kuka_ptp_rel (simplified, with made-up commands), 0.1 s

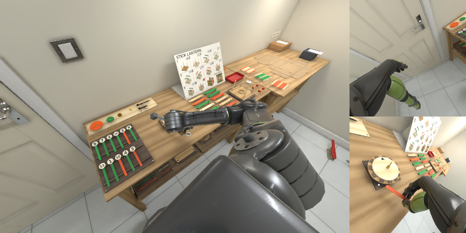R joints 31 60 -55 128 27 -115 116, 349 -340 55, -7 -4 -100, 41 -91 1, 5, tips 15 35 124, 24 55 125, 7 55 125, -10 43 56, -22 42 51. L joints -23 73 69 113 85 -100 8, 324 493 344, 0 0 -100, -100 0 0, 96, tips 15 12 123, 21 -106 124, 4 -106 125, -13 -107 122, -28 -104 102. Torso joints 444. Base. Head -41 48. Camera 80 -51 606, 50 -44 -74, -66 -75 0

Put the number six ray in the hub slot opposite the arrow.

R: PTP_REL {A1 3.91, A2 0.74, A3 -4.33, A4 -0.64, A5 2.57, A6 -0.16, A7 4.00}
R: GRIP(0.0)
L: PTP_REL {A1 0.04, A2 0.11, A3 0.05, A4 -0.08, A5 0.07, A6 -0.07, A7 0.02}
SET_torso({t1 -0.8})
